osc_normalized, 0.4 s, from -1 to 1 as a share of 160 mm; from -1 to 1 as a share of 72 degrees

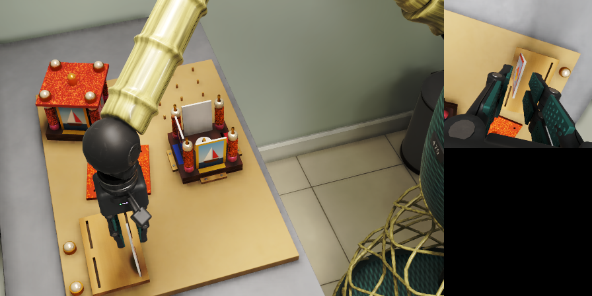R 792 84 152, 0 0 -100, 98 19 0, 28. Camera 691 693 1077, -7 -64 -76, -99 11 0

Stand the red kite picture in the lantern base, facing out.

[-0.009, -0.005, -0.202, 0.000, 0.000, 0.001, 0.50]
